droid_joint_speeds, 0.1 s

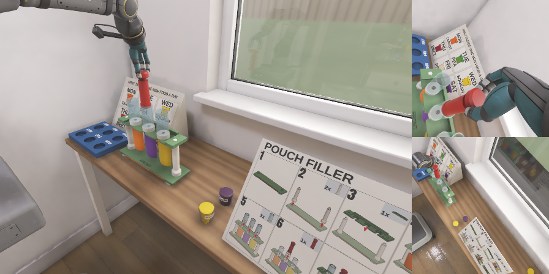R joints 53 30 64 81 -10 52 -32, 563 2 367, 1 -4 -100, 83 56 -1, 34, tips 13 15 104, 18 61 105, 3 61 105. Torso joints 548. Base. Camera 146 -572 532, 70 51 -51, 61 -79 4

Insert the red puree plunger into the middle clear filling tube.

[0.05, 0.06, -0.05, 0.34, -0.02, -0.36, -0.05, 0.77, 0.000, 0.000, 0.000, 0.000, 0.000, 0.000, 0.000, 0.000, 0.000, 0.000, 0.000, 0.000, 0.00]
